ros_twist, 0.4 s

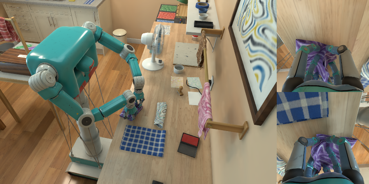R 418 -56 934, 1 9 -100, -62 78 6, 26, tips 0 -20 123, 20 0 123, 0 19 123, -19 0 123. L 438 66 935, -1 -9 -100, 78 63 -6, 25, tips 0 19 123, 18 0 123, 0 -19 123, -19 0 123. Base. Camera 669 -909 2011, -16 71 -69, 98 22 -1

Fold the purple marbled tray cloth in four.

right_twist: {linear: {x: 0.044, y: -0.005, z: 0.004}, angular: {x: 0.00, y: 0.00, z: 0.00}}
right_gripper: {position: 0.027}
right_thumb: {thumb_x: 0.000, thumb_y: 0.000, thumb_z: 0.000}
right_index: {index_x: 0.000, index_y: 0.000, index_z: 0.000}
right_middle: {middle_x: 0.000, middle_y: 0.000, middle_z: 0.000}
right_ring: {ring_x: -0.002, ring_y: 0.000, ring_z: 0.000}
left_twist: {linear: {x: 0.041, y: -0.005, z: 0.005}, angular: {x: 0.00, y: 0.00, z: 0.00}}
left_gripper: {position: 0.026}
left_thumb: {thumb_x: 0.000, thumb_y: 0.000, thumb_z: 0.000}
left_index: {index_x: 0.000, index_y: 0.000, index_z: 0.000}
left_middle: {middle_x: 0.000, middle_y: 0.000, middle_z: 0.000}
left_ring: {ring_x: 0.000, ring_y: 0.000, ring_z: 0.000}
cmd_vel: {linear: {x: 0.000, y: 0.000}, angular: {z: 0.000}}
